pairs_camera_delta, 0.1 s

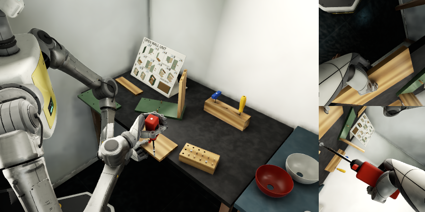R 20 74 982, 98 -8 17, -17 -74 66, 0, tips 17 39 130, 23 57 131, 6 48 130, -11 56 129. L -67 205 1336, 70 -42 57, 1 -80 -61, 23, tips 15 -32 134, 25 -72 135, 7 -70 135, -12 -71 131. Base. Camera 1736, 0 -79 -61

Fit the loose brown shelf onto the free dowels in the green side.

R: position x=+0 y=+0 z=+0 rotation rx=+0.0 ry=-0.2 rz=+0.2 thumb thumb_x=-9 thumb_y=+21 thumb_z=-7 index index_x=-1 index_y=-12 index_z=-4 middle middle_x=+0 middle_y=-1 middle_z=+0 ring ring_x=+0 ring_y=-2 ring_z=+0 | L: position x=+2 y=-2 z=+1 rotation rx=+0.3 ry=+0.2 rz=-0.3 grip=-8 thumb thumb_x=+1 thumb_y=-4 thumb_z=+0 index index_x=+0 index_y=+5 index_z=+0 middle middle_x=+0 middle_y=+5 middle_z=+0 ring ring_x=+0 ring_y=+4 ring_z=+0 | base forward=+0 left=+0 turn_left=+0.0
